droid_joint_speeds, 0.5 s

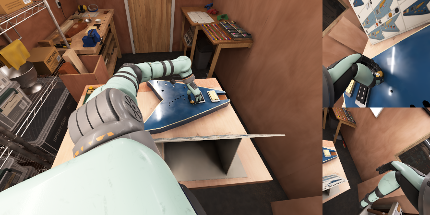R joints 147 41 -86 88 -103 109 -138, 342 39 573, 0 0 -100, 100 0 0, 81, tips 13 -10 103, 18 89 104, 3 90 105. L joints 28 66 -32 66 135 -85 -59, 439 442 55, 0 -1 -100, -33 94 -1, 13, tips 12 -27 104, 20 -53 106, 4 -52 105. Torso joints 434. Base. Head 60 49. Camera 33 72 604, 32 57 -75, 87 -50 0

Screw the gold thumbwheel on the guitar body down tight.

[0.00, 0.00, 0.00, 0.01, 0.00, 0.00, 0.00, 0.00, 0.000, 0.000, 0.000, 0.000, 0.000, 0.000, 0.000, 0.000, 0.000, 0.73, -0.54, -0.31, -1.07, 0.32, -1.74, -0.97, 1.00, 0.000, 0.000, 0.000, 0.000, 0.000, 0.000, 0.000, 0.000, 0.000, 0.000, 0.000, 0.000, 0.000, 0.00, 0.00]
